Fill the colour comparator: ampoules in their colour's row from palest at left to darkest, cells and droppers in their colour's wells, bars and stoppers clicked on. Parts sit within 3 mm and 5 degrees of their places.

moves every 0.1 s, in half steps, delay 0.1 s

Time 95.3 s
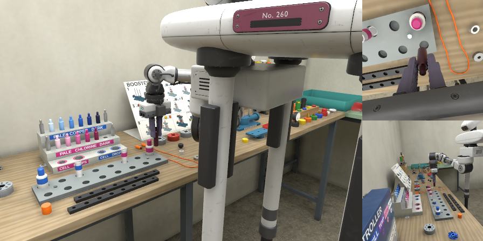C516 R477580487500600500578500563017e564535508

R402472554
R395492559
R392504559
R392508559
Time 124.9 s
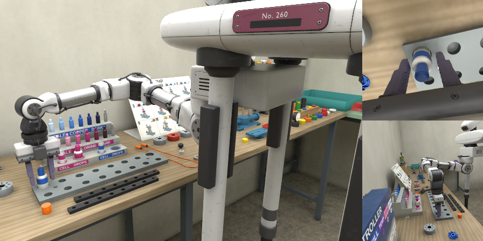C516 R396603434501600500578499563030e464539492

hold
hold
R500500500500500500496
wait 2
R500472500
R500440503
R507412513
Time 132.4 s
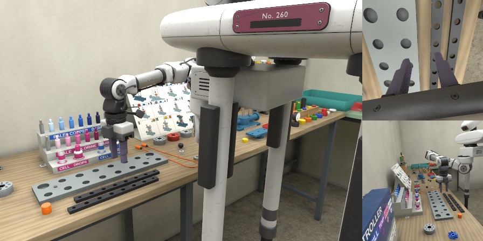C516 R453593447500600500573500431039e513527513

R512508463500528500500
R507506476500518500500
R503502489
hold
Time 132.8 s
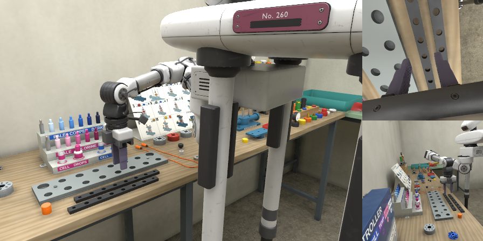C516 R454594441500600500562500422039e509525512

hold
hold
R499524499499500501496
R497550500
R497562500
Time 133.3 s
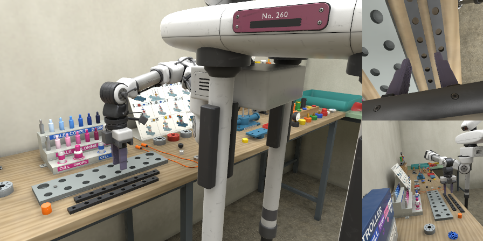C516 R454597441500600500562500422039e509527513

R497558500
R499552499500500500496
R500544500
R500526500
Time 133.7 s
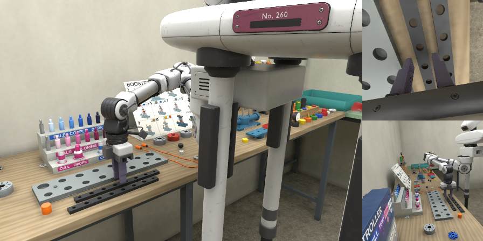C516 R453608441500600500562500422031e505532513

hold
hold
R500500500
hold
R500500500499500501469
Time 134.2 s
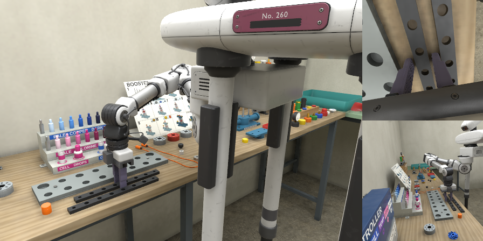C516 R453610441500600500562500422031e505532513

hold
R500500500500500500500
hold
hold
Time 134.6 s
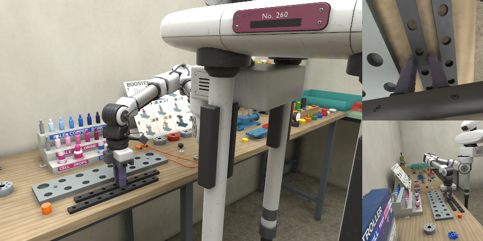C516 R453610441499600499562500422021e505532513

hold
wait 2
R497470503
R493440510
R476420530
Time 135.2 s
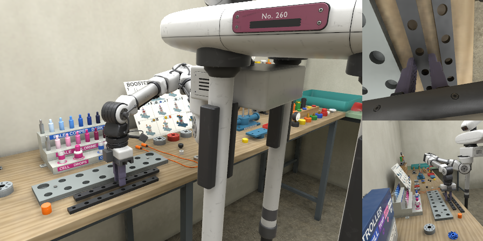C516 R453605442499600499562500422021e507530513

R460420551
R444432569
R436448580
R430458586
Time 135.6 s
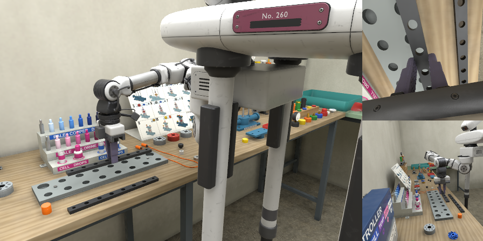C516 R443591454500600499562499422021e512527513

R427462589
R427462586
R429462587
R429462587
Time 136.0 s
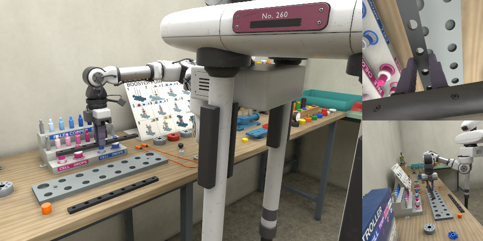C516 R429583472500600499562499422021e510527513

R429462587
R427462586
R429462587
R427462589
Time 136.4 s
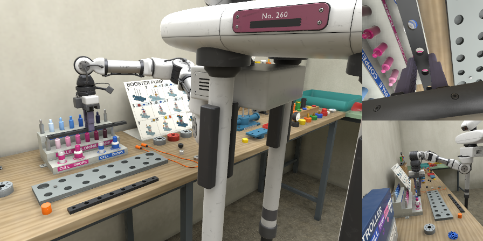C516 R415575489500600498562499422021e502527511

R427464589503498500500
R427464586
R429466584
R439476575
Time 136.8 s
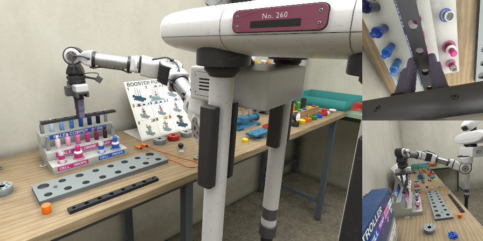C516 R400568507501600499563498422021e489527506

R452488556
R472502531
R489508511
hold
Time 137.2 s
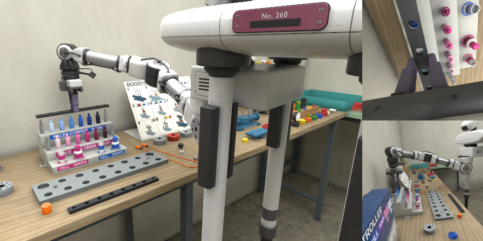C516 R394567515501600499563499422021e481528502

R500502500
hold
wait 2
R499506499
R497514500499502501500
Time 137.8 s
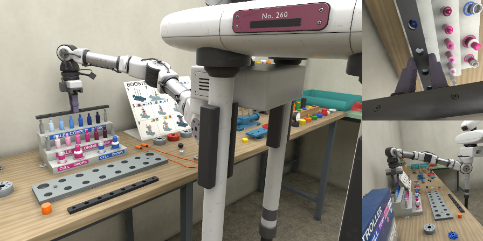C516 R394568515501600500563499422021e481528502

R497520500
R500520500
R500522500
R500522500
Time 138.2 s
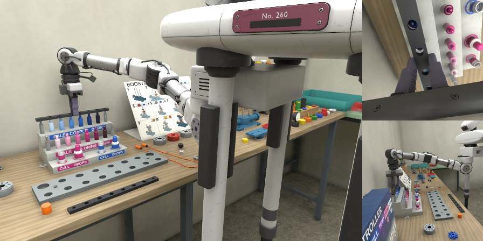C516 R394572515500600499562499422021e482530503

R500516500
hold
hold
R500512500
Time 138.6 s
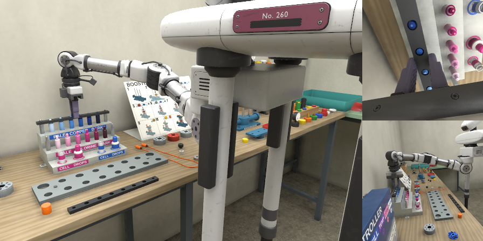C516 R394574515500600499562499422021e482531504

R500520500
R500530500
R499536499
R499538499
R500540500
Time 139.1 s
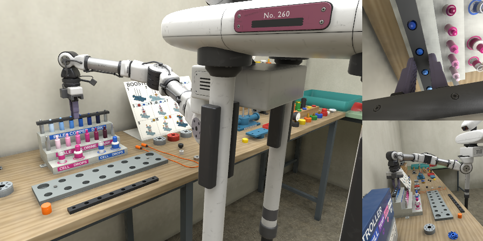C516 R394574515499600500562501422021e482531504

hold
R500536500
R499524499
R499510499
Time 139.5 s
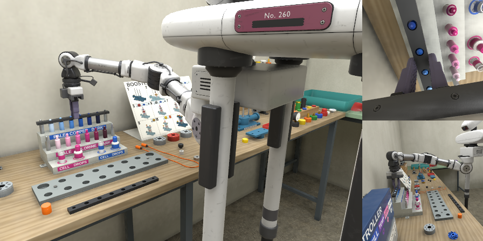C516 R394574515499600500562501422021e482531504

R499508499
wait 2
R500502500
R500498500
hold
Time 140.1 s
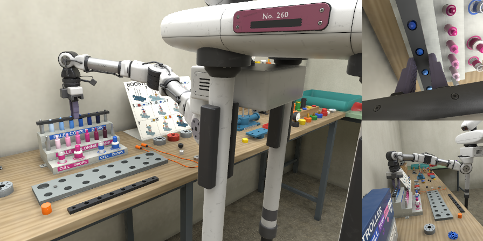C516 R394574515499600499562500422021e482531504

hold
R499498499500500500510
R499498499500500500509
hold
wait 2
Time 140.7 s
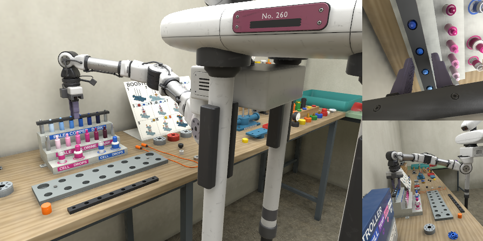C516 R393574515499600499562500422030e482531504

hold
R503486497
R506458494
R519446476500500500510
R539456445
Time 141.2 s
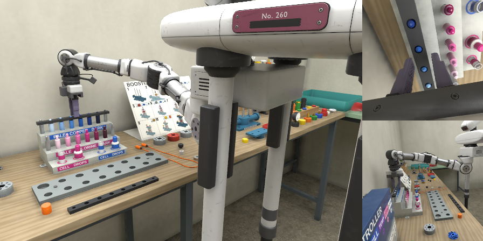C516 R394569514499600499562500422030e483527503

R557484421
R563510413
R566528410
R564536409
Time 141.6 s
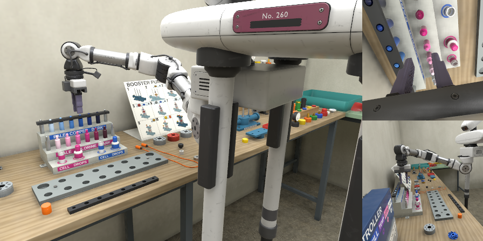C516 R405567498499600500562501422030e495524508

R564536409499500499500
R564536409
R566536410
R566538410
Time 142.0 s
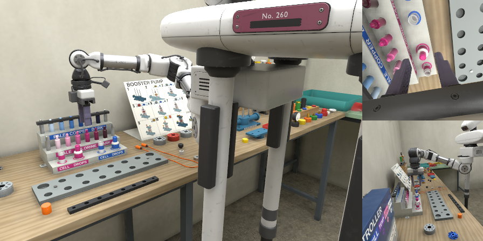C516 R418574480499600500562501422040e504524510

R564536409
R564536409499500499500
R564536409e500522508
R566536410e489538511
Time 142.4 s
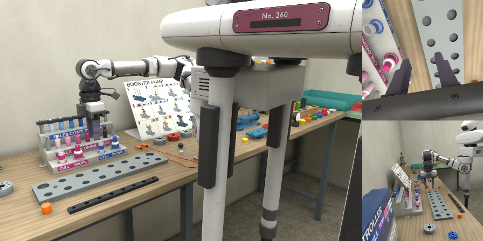C516 R431581462499600500562501422040e507525511

R563536410499498499500e482530507
R563536410e477510497
R563534410e473494490
R563532413e468490487
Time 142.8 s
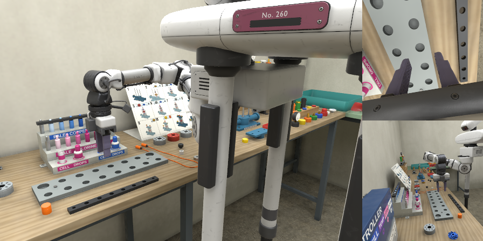C516 R443588444500600500563500422040e503528511

R554528424
R543524441
R527516462
R513508482
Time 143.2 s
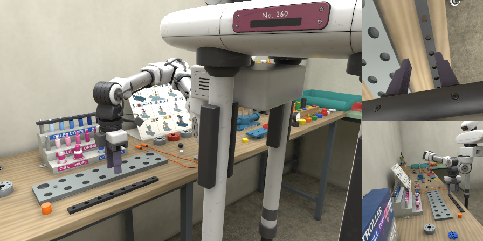C516 R453593430500600500563500422040e496526509

hold
hold
R497524500500500500497
R497548500500500500497
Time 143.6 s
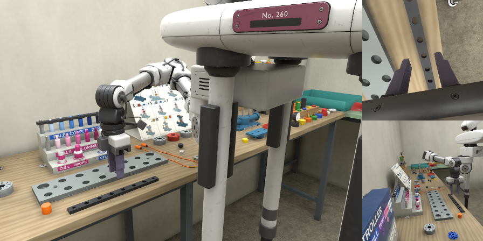C516 R454594429500600500563500422040e495527509

R499562499
R499558499
R499552499
R500544500
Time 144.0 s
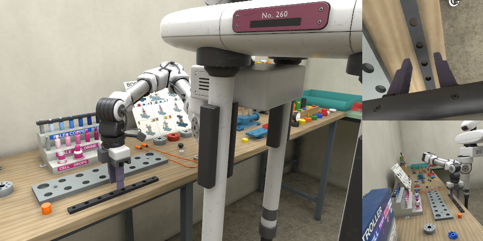C516 R454606428500600500563500422037e492531509

R500526500
R500510500
hold
hold
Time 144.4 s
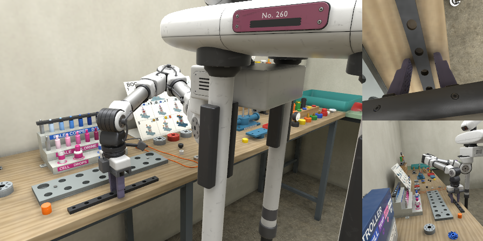C516 R454611428500600500563500422037e491532509

R500500500500500500463
hold
hold
hold
hold
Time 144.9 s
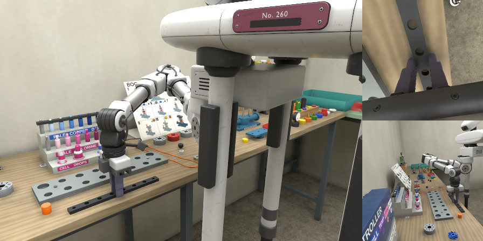C516 R454611428500600500563500422021e491532509

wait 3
R497474503
R493446510
R481426530
R469426548
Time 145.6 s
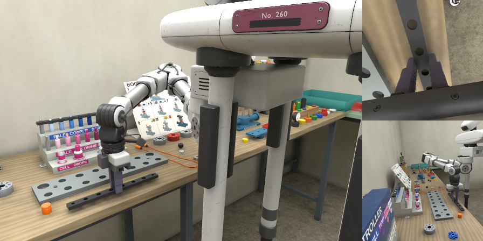C516 R453604430500600500563500422021e495529509

R454440568
R446458579
R440472587
R439476589e523516511
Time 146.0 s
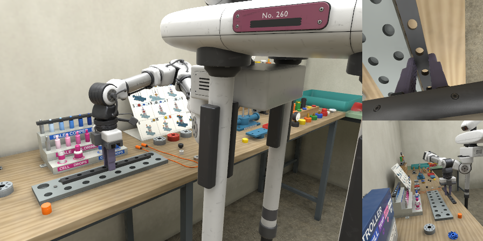C516 R444593443500600499563499422021e504528512

R439476589
R439476589
R439476589
R440476587
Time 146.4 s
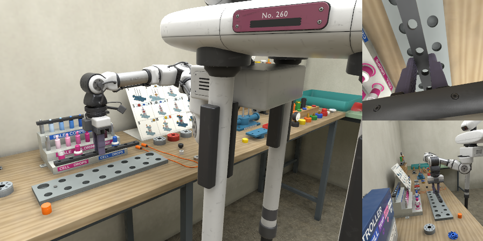C516 R431588461501600499563499422021e506531513

R440476587
R440476587
R439476589
R439476589
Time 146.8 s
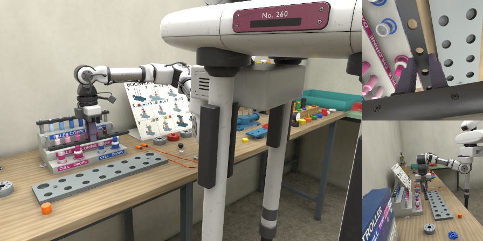C516 R420583479501600499563499422021e502531512

R440478587
R443480584
R451488573
R461498555
